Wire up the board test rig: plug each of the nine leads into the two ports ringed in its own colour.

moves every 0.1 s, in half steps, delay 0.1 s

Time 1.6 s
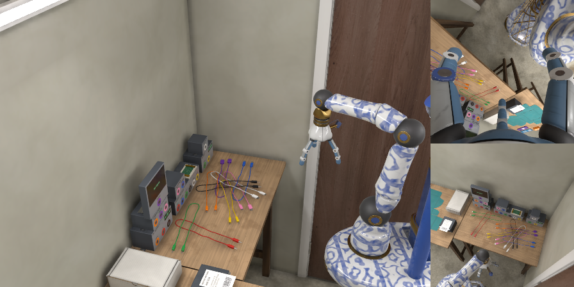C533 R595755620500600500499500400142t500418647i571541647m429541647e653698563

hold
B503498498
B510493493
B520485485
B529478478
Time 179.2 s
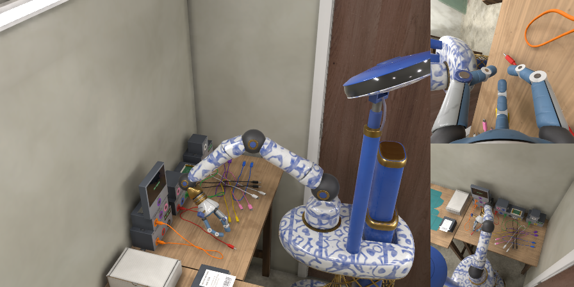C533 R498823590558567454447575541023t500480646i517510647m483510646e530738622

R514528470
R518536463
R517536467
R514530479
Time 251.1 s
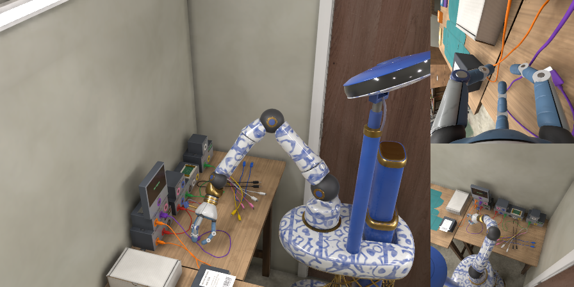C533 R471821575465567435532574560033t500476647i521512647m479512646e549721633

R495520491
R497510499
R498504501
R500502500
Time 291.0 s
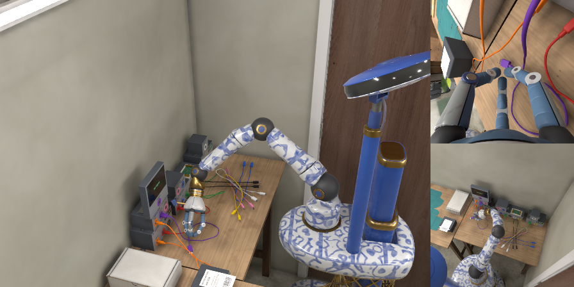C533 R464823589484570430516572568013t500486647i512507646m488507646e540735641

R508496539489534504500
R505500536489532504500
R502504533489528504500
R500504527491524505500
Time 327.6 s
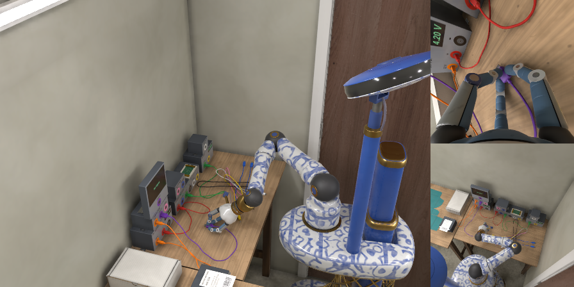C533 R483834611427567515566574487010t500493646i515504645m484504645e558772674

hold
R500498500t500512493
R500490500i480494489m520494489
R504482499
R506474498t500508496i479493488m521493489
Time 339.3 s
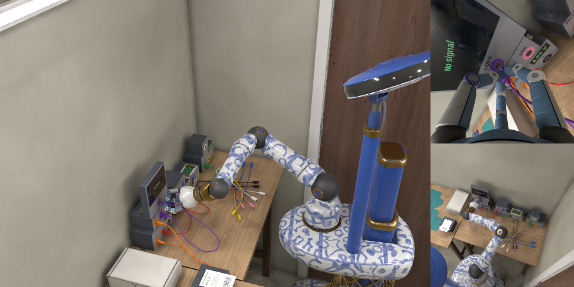C533 R441789597416545530541589480008t500495643i514504645m485505645e536749647

Rt500503498
Ri477497487m523496488
hold
Rt500503499i476497487
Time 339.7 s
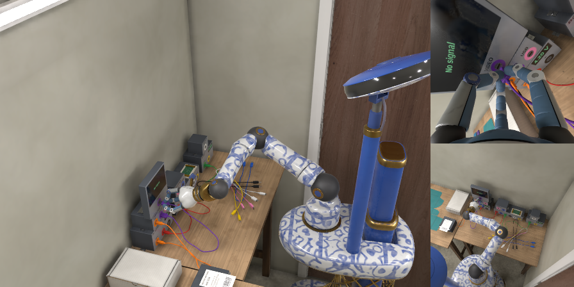C533 R441789597415544529540589479008t500495643i514504645m485505645e536750647

Ri476496486
R498498501t500502499
Rm523496487
R496500501i476497486
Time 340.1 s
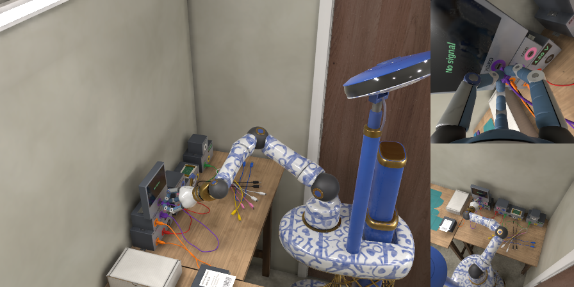C533 R441789598415544529540589479008t500495643i514505645m485505645e536750647

R496500501
R496500501
R496498501
R494498502t500501499
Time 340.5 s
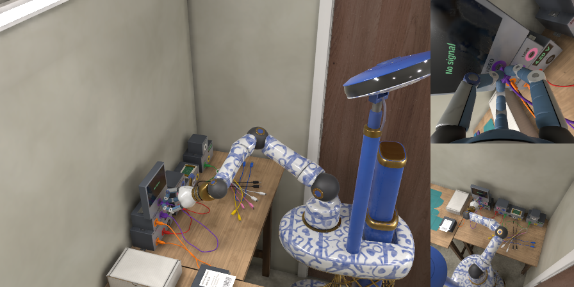C533 R440789598415544529540589479008t500495643i514505645m484505645e536750647

hold
R494500502t500501500m524497487
R493500504
Rt500501500
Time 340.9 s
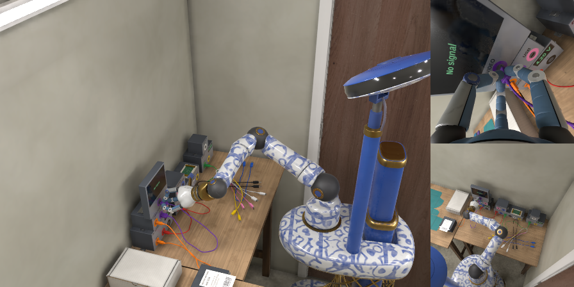C533 R439789598415544529540589479008t500495643i514505645m485505644e535750647

hold
R494500502500502500500
hold
Rt500499500
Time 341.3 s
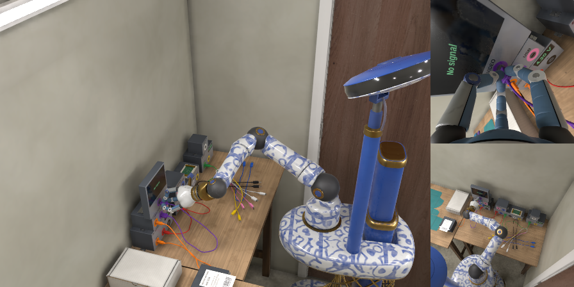C533 R439789598415545530540589479008t500496643i514505645m485506644e535750647

R497502503
Ri475497486
R495502506
hold
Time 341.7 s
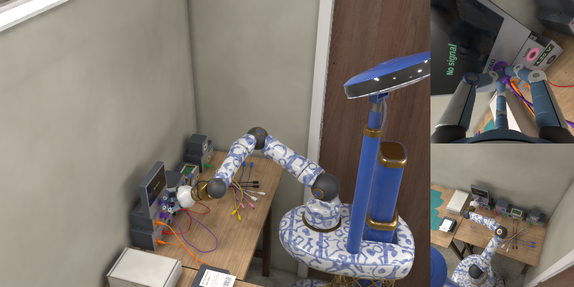C533 R439789598416545530540589479009t500495643i514505644m485506644e535750647

R493500504t500500501
R492500502
hold
R494502506
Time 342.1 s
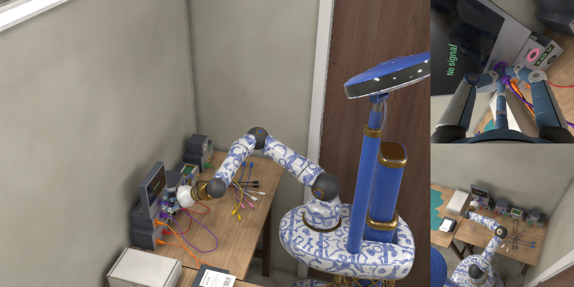C533 R439789598416545530540589479009t500494644i514506644m485506644e535750647

hold
hold
hold
R493500504t500502499i474495485m526495485
R491500505t500503498i472494484m527494484
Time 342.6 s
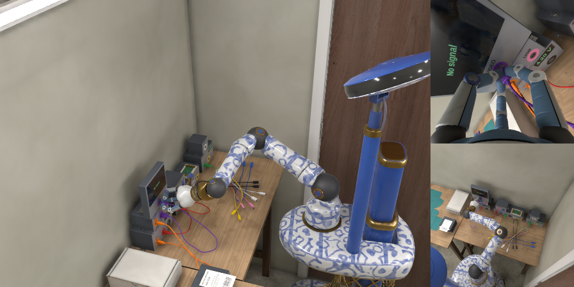C533 R439789598415545530540589479009t500494644i514506644m485506644e535750647

hold
R489502506
hold
hold
R490502507t500504498i470493481m530492480
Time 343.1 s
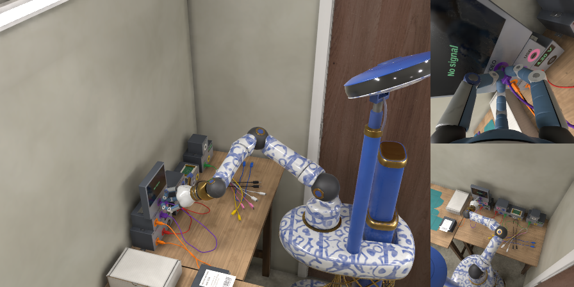C533 R439788598416545530540589479008t500495643i514506644m485506644e535750647

R488502508t500505497i468492479m532491479
Rm531492480
R486504509t500505497
hold
hold
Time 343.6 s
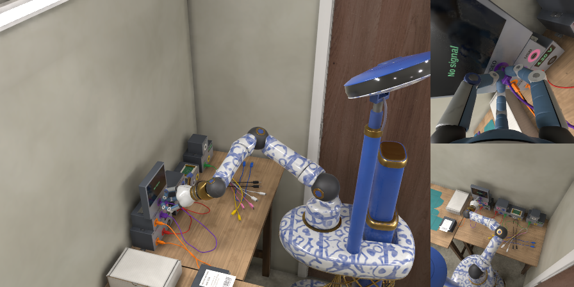C533 R439788598416545529540589479008t500496643i514505644m485506643e535750647

R488506508501500504500t500504498
R488508508502500508500e497514503
R488508508503500510500e495516504
R488508508503502510500
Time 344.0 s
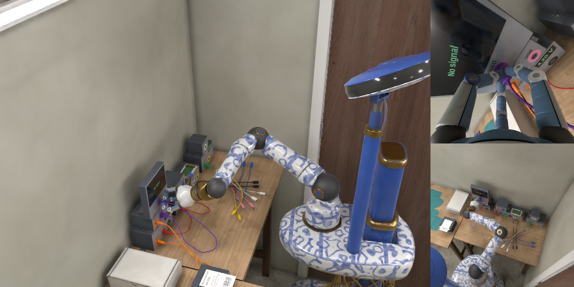C533 R439788598414543529538590480008t500496643i514505644m485506643e535750647

R488506508502502508500
Ri467493478
hold
Rt500503498
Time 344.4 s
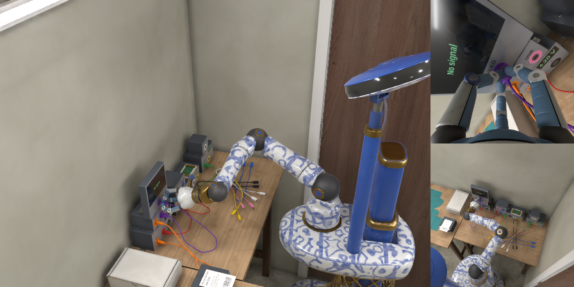C533 R439789598413538530534592481008t500496643i514505644m485506643e535752647

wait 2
R487502511
R485502511t500503499
hold
R484504509t500514490i473487483m526488484
hold
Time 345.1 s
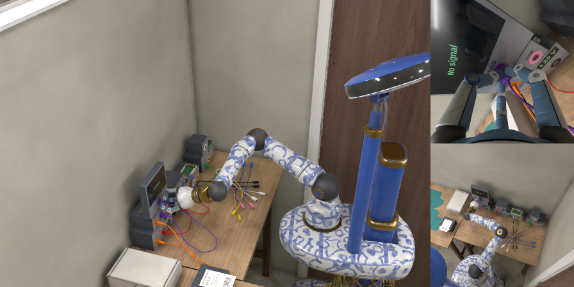C533 R438789598413538530534592481008t500496643i514505644m485506643e535752648

hold
Rt500510493i473490482m527489483
Rt500509494
Rt500506496i475493485m524491486
R494502506t500505497i477494487m522492488
R495502506t500503498i486496493m514495493
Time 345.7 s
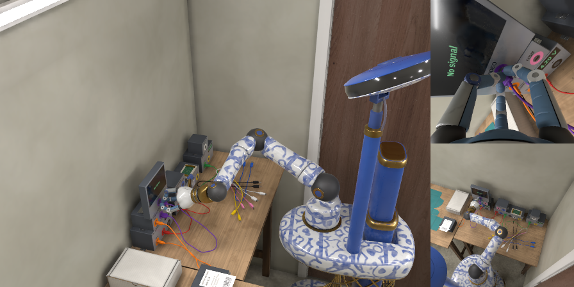C533 R438789599413538530534592481005t500499640i514503644m485505644e535752647

R497502505t500501499i497499499m503499499
R499502504t500500499i501500500m500501500
R499502504t500499500i501501500m499500500
Rt500498500i501501500m499501500
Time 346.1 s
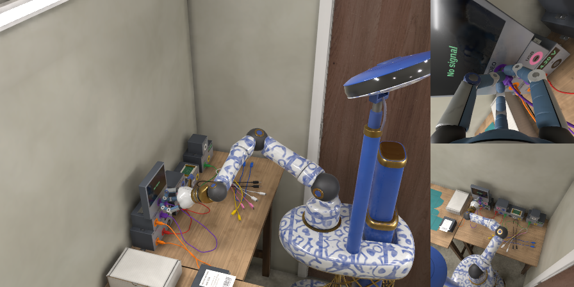C533 R438789599413538530534592481008t500498640i516503644m483506644e535752648

R503500501t500497501i501501500m499501500
R504500499t500485503i506506501m494505501
R506498498t500483504i507508501m492508501
R510498497t500484505i505507502m493508502
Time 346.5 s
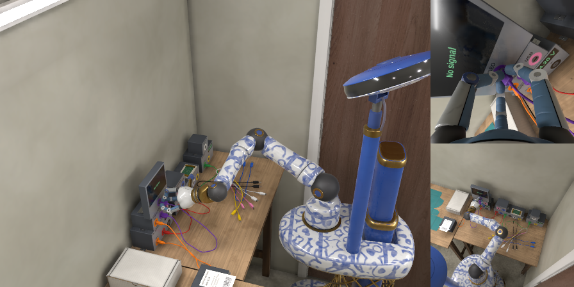C533 R438789599413538531534592481014t500494641i518505645m481507645e535751648

R513500496501500502500t500490503i501504501m498504501
R517500495m501501501
R519500494501500504500t500497501m503499501
R517502495501500504500
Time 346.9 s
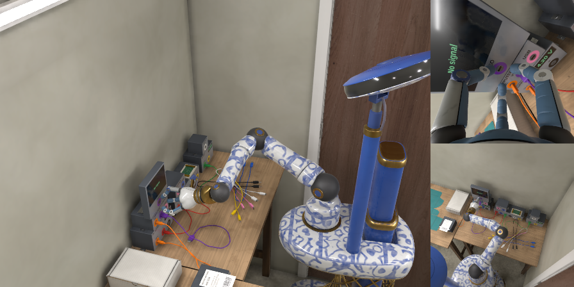C533 R441789598412537531533593481035t500477646i522512646m475514646e535751648

R511506494502500506500m502499500
R505510496502500506500i500501501
R505514494502500506500
R503512497502500506500
